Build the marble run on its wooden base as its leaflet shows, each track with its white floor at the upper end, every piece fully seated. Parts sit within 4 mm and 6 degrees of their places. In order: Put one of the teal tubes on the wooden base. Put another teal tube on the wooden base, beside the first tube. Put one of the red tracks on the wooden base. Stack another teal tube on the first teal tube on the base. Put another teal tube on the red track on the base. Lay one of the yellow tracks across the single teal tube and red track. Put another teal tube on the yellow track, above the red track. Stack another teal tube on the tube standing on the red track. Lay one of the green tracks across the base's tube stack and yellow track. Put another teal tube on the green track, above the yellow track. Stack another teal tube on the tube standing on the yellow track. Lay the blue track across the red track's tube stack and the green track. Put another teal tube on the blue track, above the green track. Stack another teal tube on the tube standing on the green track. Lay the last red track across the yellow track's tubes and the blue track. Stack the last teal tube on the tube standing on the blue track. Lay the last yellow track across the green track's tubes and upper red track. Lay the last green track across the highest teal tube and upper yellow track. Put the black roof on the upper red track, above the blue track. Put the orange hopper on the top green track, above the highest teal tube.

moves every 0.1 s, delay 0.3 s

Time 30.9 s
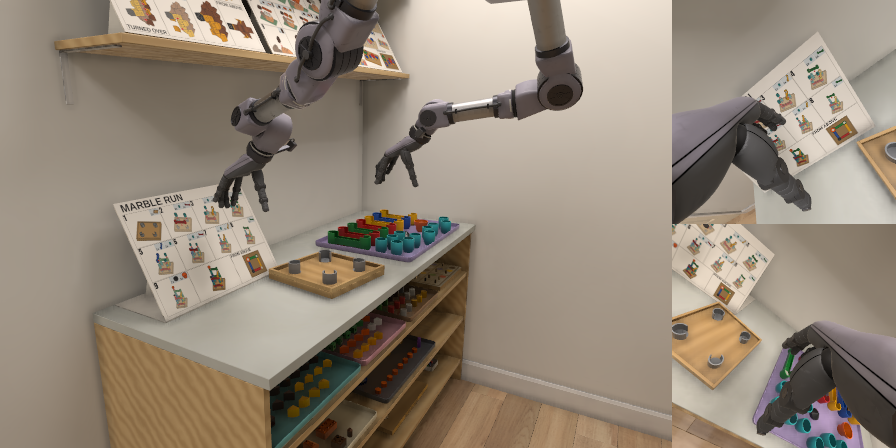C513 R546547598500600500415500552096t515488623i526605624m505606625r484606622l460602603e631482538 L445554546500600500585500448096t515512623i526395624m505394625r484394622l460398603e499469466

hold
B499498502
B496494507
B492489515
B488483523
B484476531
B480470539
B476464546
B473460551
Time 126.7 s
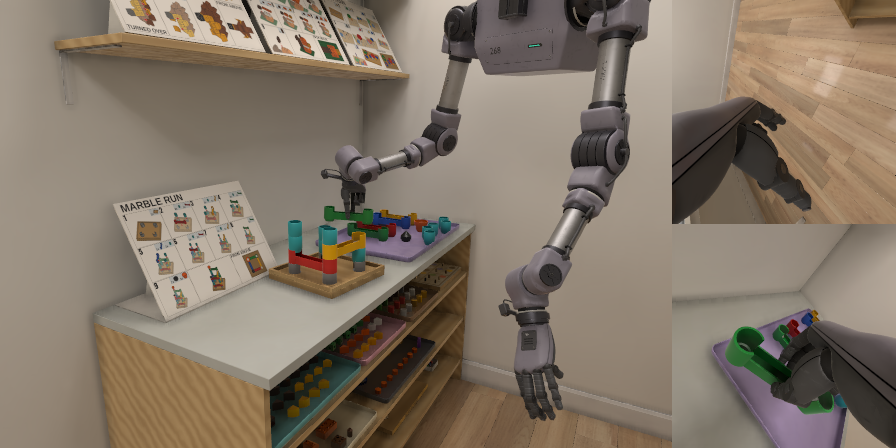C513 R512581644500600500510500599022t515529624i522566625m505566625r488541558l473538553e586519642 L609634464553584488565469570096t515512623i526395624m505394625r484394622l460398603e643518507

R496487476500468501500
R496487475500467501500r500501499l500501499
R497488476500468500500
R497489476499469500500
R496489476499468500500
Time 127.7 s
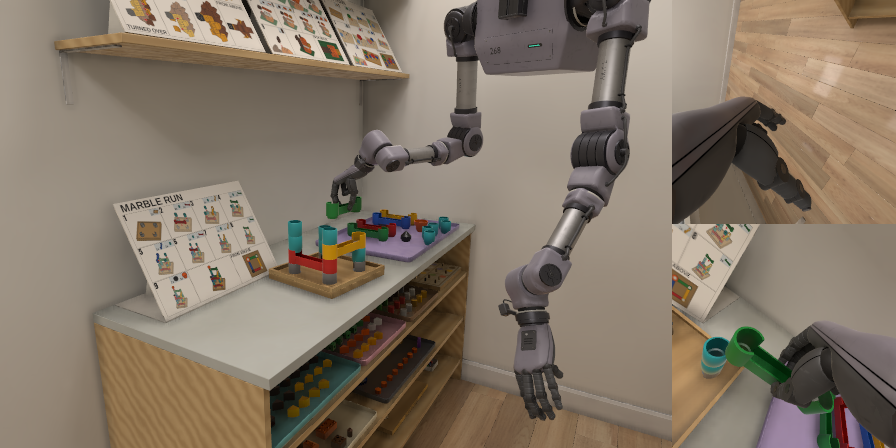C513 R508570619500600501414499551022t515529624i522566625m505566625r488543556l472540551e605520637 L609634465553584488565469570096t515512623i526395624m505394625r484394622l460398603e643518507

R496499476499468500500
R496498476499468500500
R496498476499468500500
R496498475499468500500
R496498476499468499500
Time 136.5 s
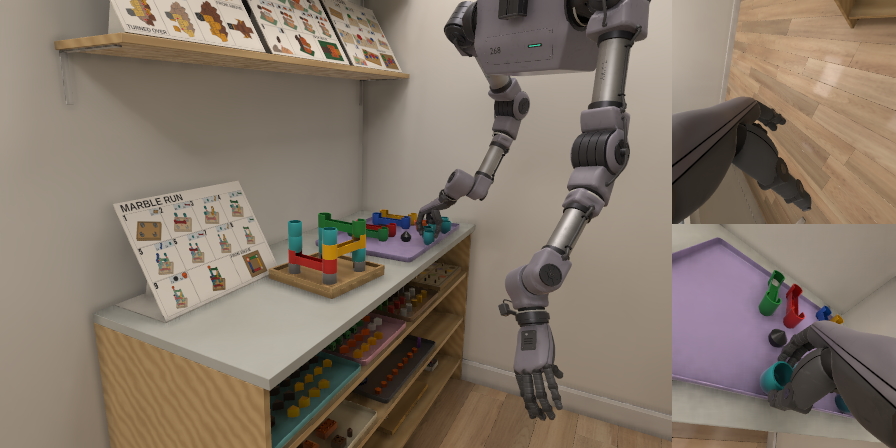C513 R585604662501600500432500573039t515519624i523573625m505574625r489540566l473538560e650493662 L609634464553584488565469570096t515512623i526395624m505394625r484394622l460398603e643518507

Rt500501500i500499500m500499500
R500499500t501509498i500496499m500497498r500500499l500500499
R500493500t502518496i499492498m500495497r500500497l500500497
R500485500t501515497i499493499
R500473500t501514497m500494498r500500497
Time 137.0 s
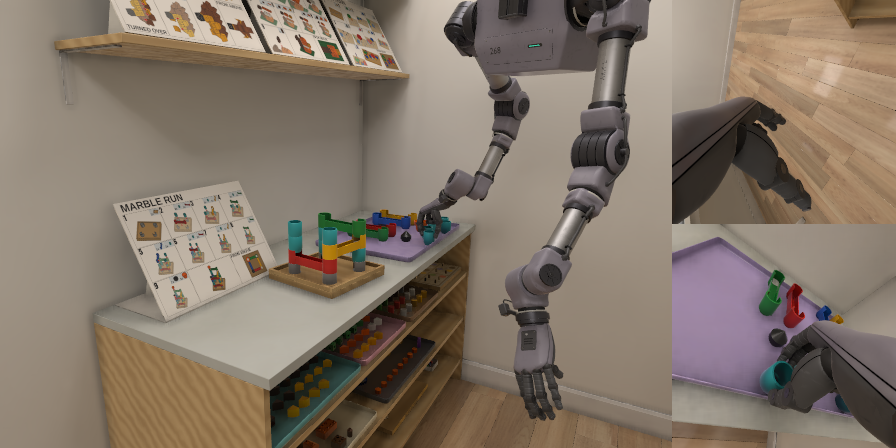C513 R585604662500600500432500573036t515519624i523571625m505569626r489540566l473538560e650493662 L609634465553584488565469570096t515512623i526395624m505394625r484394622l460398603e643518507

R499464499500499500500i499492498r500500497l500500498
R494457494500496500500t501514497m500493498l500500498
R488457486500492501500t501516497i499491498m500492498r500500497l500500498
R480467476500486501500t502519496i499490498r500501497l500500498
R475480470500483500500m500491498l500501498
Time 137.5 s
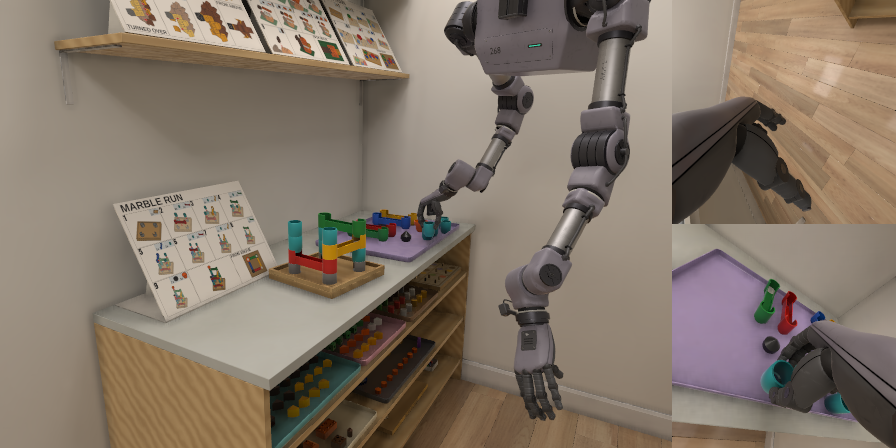C513 R585594662501600500431500573033t515522624i523570625m505569625r489540562l473538556e654487664 L609634465553584488565469570096t515512623i526395624m505394625r484394622l460398603e643518507

R471487467500481500500r500501497l500501498
R471488467499481500500m500491497r500501498l500501498
R472488467500481500500
R472488467500481501500
R472488467499481501500r500501499l500501499
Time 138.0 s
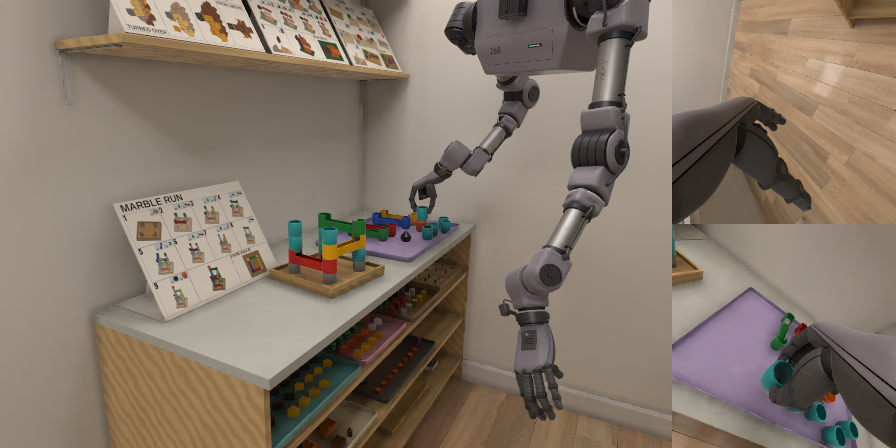C513 R575579650500600500416500555032t515523624i523570625m505569625r488541558l473538553e657484662 L609634464553584488565469570096t515512623i526395624m505394625r484394622l460398603e643518507

R472488467499481500500
R472488467500481500500
R471488466500481500500
R472488467500481500500
R472487468500481500500
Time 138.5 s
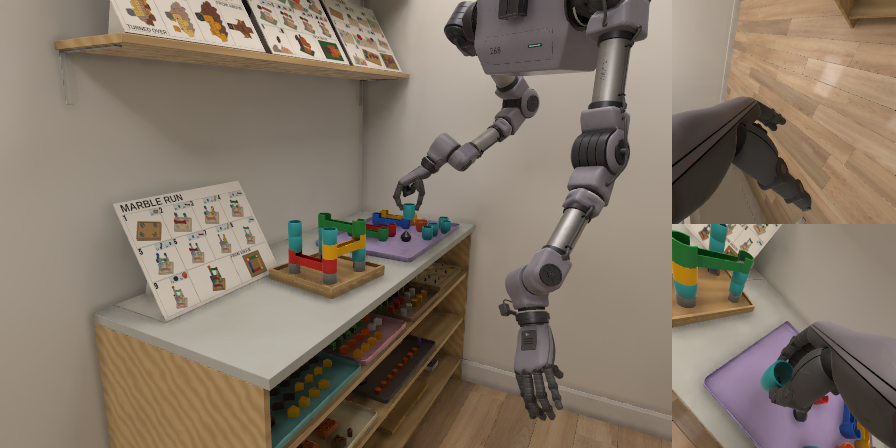C513 R559572632500600500402500521032t515522624i523570625m505569625r488543556l472540551e653495653 L609634465553584488565469570096t515512623i526395624m505394625r484394622l460398603e643518507

R473487467500481500500
R472487466500480500500
R472488467500480500500
R471488468500481500500
R472488468500481500500
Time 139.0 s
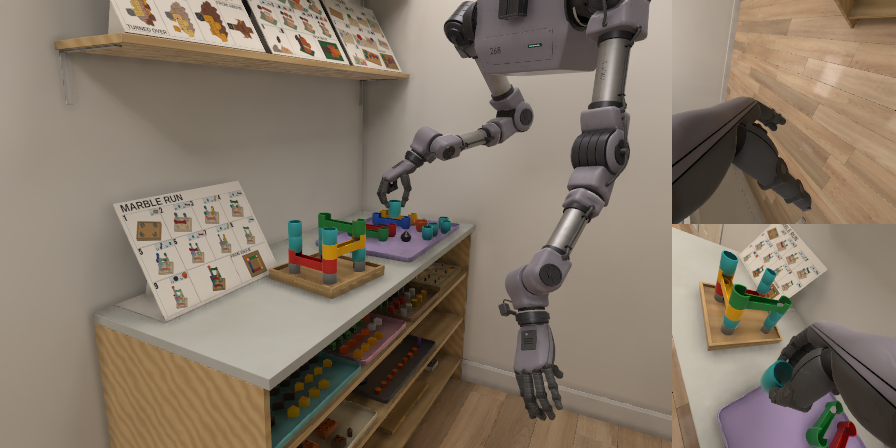C513 R547567617500600500400500491032t515522624i523570625m505568625r488543556l472540551e646503645 L609634465553584488565469570096t515512623i526395624m505394625r484394622l460398603e643518507

R472487467499481500500
R472487467499481500500
R472488468500481500500
R472489467500481500500
R473489468500482500500
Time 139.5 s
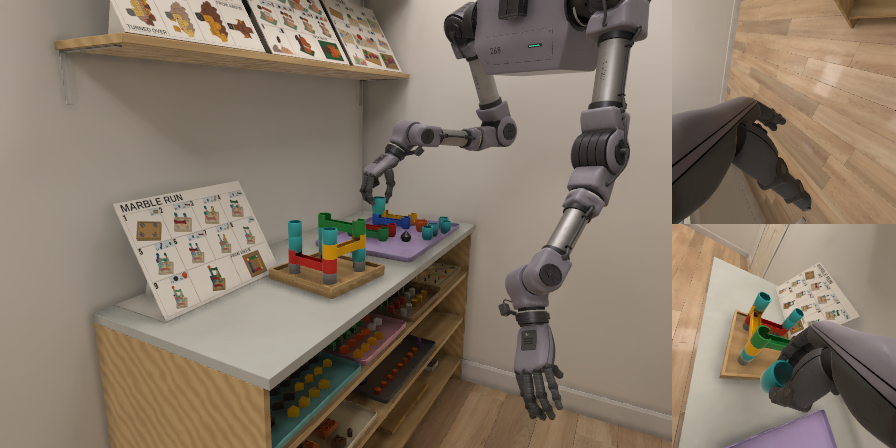C513 R531560598500600500411500454032t515522624i523570625m505568625r488543556l472540551e626516635 L609634464553584488565469570096t515512623i526395624m505394625r484394622l460398603e643518507

R477491473499485500500
R482493479499488500500
R489497487500492499500
R494498492500495500500
R497499496
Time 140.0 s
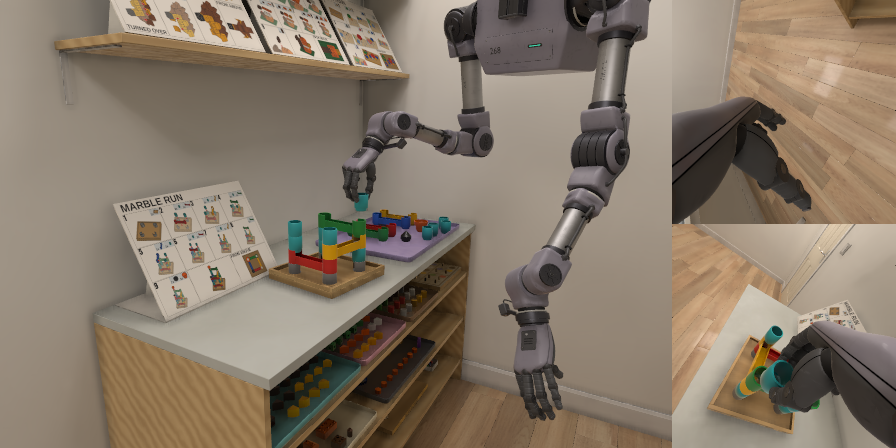C513 R518555583500600500427500431032t515522624i523570625m505568625r488543556l472540551e609521628 L608634464553584488565469570096t515512623i526395624m505394625r484394622l460398603e643518507

hold
hold
hold
hold
hold
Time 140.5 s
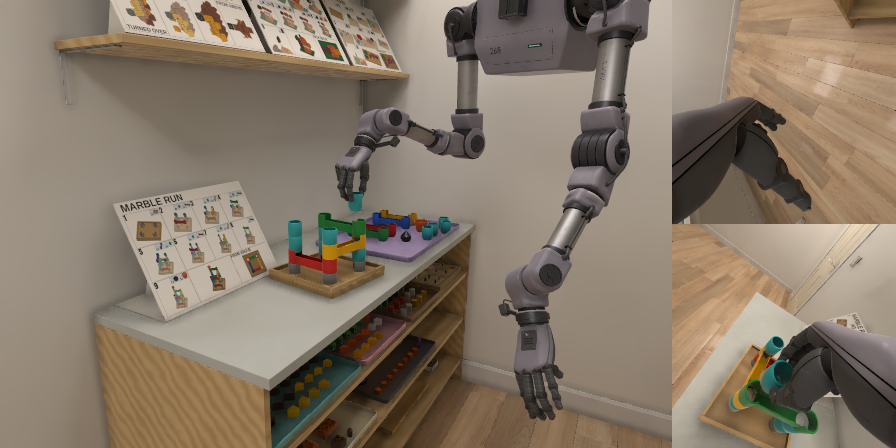C513 R515554579500600500433500425032t515522624i523570625m505568625r488543556l472540551e604521626 L609634465553584488565469570096t515512623i526395624m505394625r484394622l460398603e643518507

hold
R505509503499500499500
R510518506499500498500
R509520506499500498500
R504514502
R500509500
R500508499
R500507500
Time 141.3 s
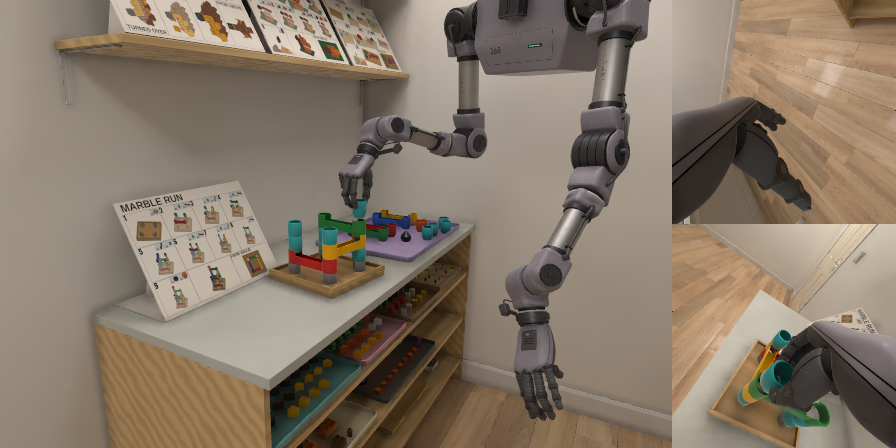C513 R518560581502600499433500425032t515522624i523570625m505568625r488543556l472540551e606521629 L609634465553584488565469570096t515512623i526395624m505394625r484394622l460398603e643518507

R500506500
hold
hold
hold
R500501500t500510498i500495499m500496499
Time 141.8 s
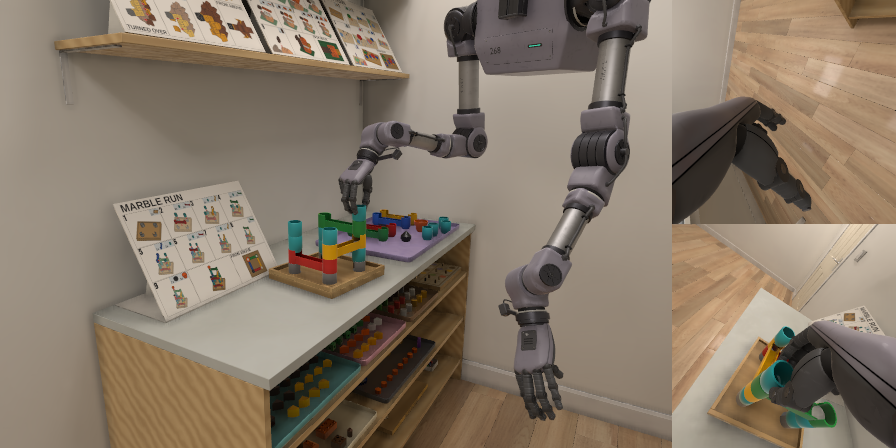C513 R518564581502600499433500425032t515522624i523570625m505568625r488543556l472540551e606521630 L609634464553584488565469570096t515512623i526395624m505394625r484394622l460398603e643518507

R500502500t500499500i500499500m500499500
Ri500501500m500501500
hold
Rt500500499i500501500m500501500
Rt500499500i500501500m500501500
Rt500495500i500505500m500506500
Rt500493501i501508500m500510500r500498505l500499504
Rt500495500i501506500m500508500r500497506l501498505
Rr500498508l501498506
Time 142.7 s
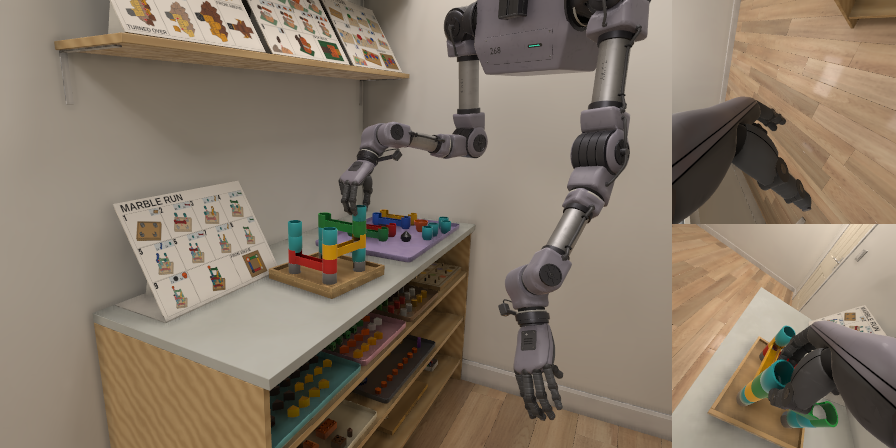C513 R518564581502600499433500425037t515520624i523572625m505570625r488543556l472540551e607521630 L609634465553584488565469570096t515512623i526395624m505394625r484394622l460398603e643518507

R500499500r500499506l500499505
R500494500
R501486500r500500502
R502476503500502500500
R506471509500506500500
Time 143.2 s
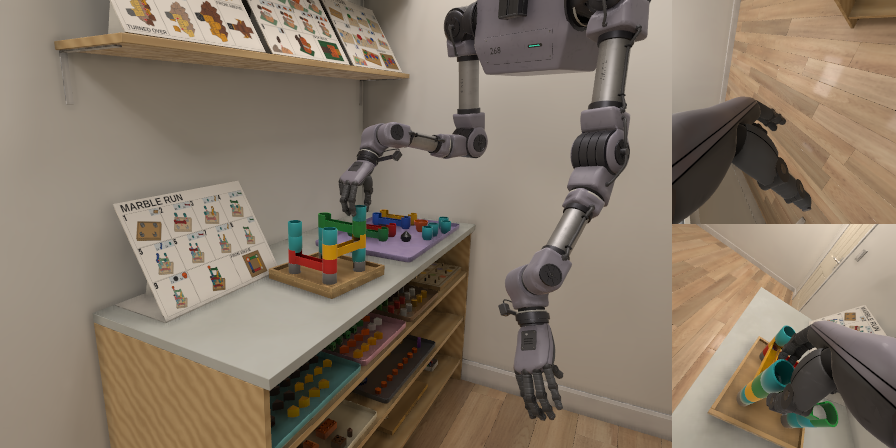C513 R518564581502600499433500425050t515514624i523579625m505579625r489540564l473537558e607521630 L609634465553584488565469570096t515512623i526395624m505394625r484394622l460398603e643518507

R516481524501515500500
R526497537501523500500
R532510544501528500500
R532515544501528500500
R530517543501528501500
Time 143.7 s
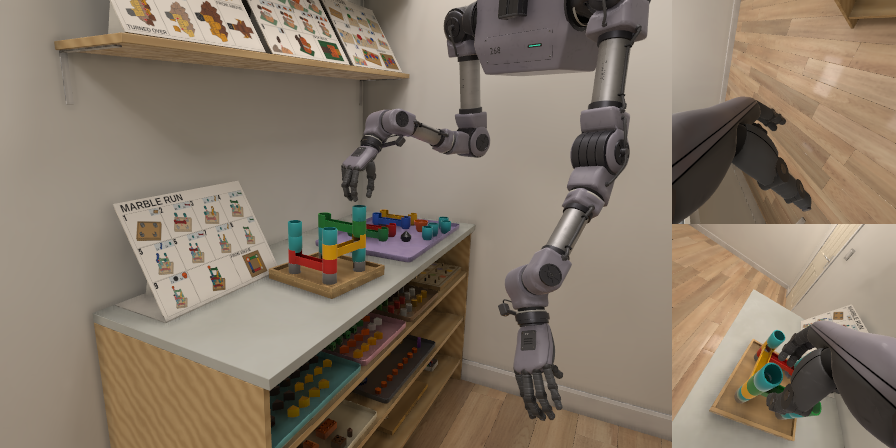C513 R521554585501600499426500432051t515514624i523579625m505580625r489540566l473538559e611520631 L608634464553584488565469570096t515512623i526395624m505394625r484394622l460398603e643518507

R530519544502528501500
R531520544502527500500
R531520543501527500500
R531520544500528500500
R532520544500529500500
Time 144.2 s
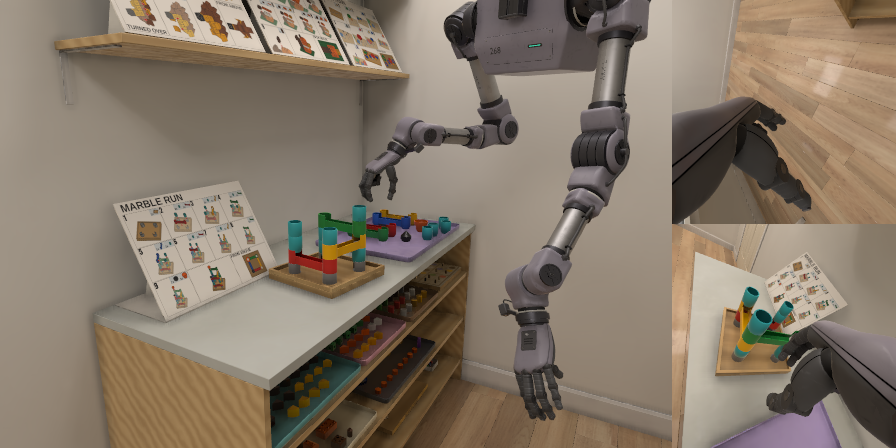C513 R536561608500600499403500476051t515514624i523579625m505580625r489540566l473538559e636511641 L609634465553584488565469570096t515512623i526395624m505394625r484394622l460398603e643518507

R531519544501528500500
R530519543501528500500
R530520543501528500500
R530519543501527500500
R530519543501527500500
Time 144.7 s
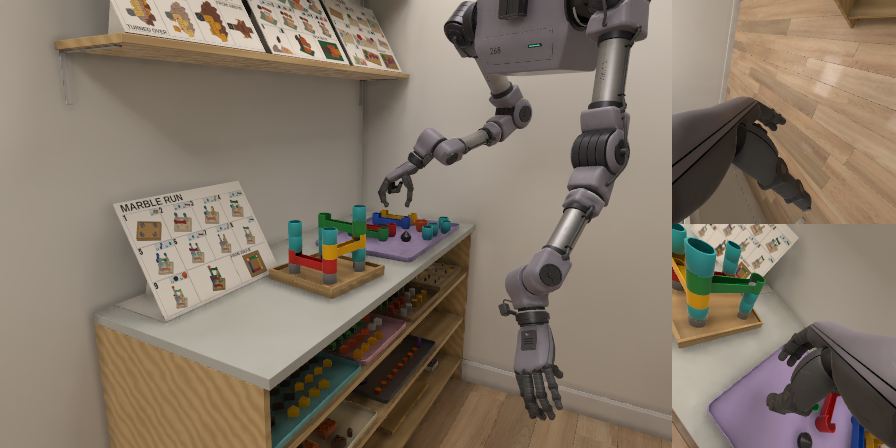C513 R554571632501600500404501529051t515514624i523579625m505580625r489540566l473538559e650496655 L609634464553584488565469570096t515512623i526395624m505394625r484394622l460398603e643518507

R531519544500528500500
R531519544500529500500
R530518543501528500500
R531519544501528500500
R530518542500528500500
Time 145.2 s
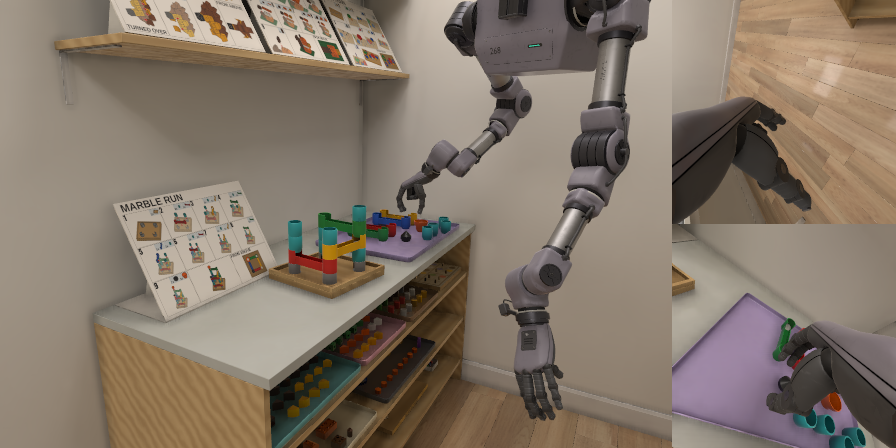C513 R568580652500600500426501567051t515514624i523579625m505580625r489540566l473538559e651490663 L609634465553584488565469570096t515512623i526395624m505394625r484394622l460398603e643518507

R526516537500524499500
R521512529501519499500
R514508519501513500500
R508505511500508500500
R503503505
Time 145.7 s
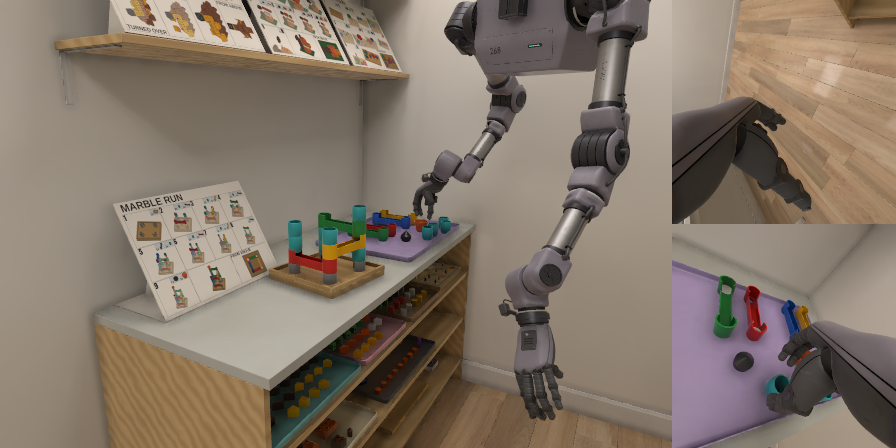C513 R583589673500600499464501593051t515514624i523579625m505580625r489540566l473538559e649487670 L609634465553584488565469570096t515512623i526395624m505394625r484394622l460398603e643518507

hold
hold
hold
R500513500
R500525501501500500500
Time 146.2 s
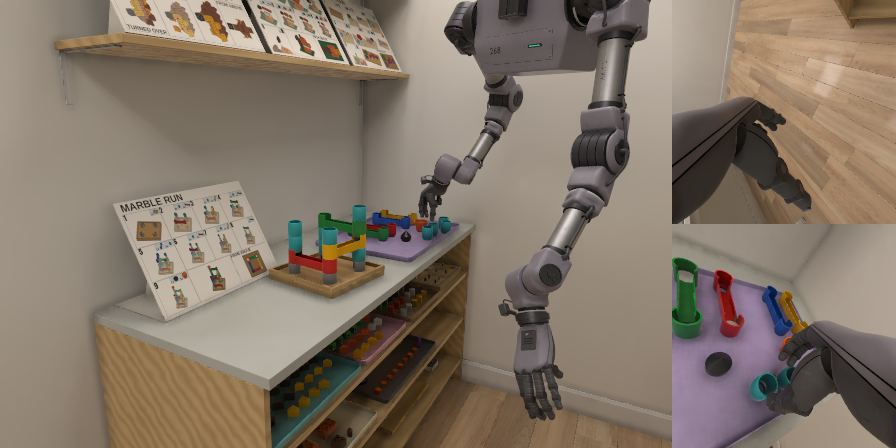C513 R587591679500600500477500597051t515514624i523579625m505580625r489540566l473538559e648486672 L609634465553584488565469570096t515512623i526395624m505394625r484394622l460398603e643518507

R500529500
R500522499t500502500i500498500m500498500
R501514500t500505500i500495500m500495500
R501509500m500495500
R500505500t500505500i500495500m500495500
